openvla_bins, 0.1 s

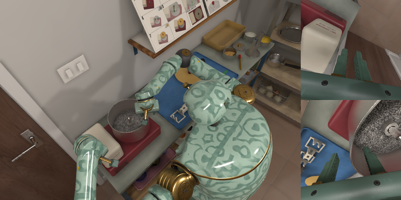R -12 70 1055, 4 37 93, -99 14 -1, 52. L -216 264 824, -9 52 85, -52 70 -49, 16. Base. Camera 1078, -8 -61 -79

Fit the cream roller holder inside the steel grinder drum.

132 116 118 127 130 132 120 128 128 128 128 128 128 37 128 128 128
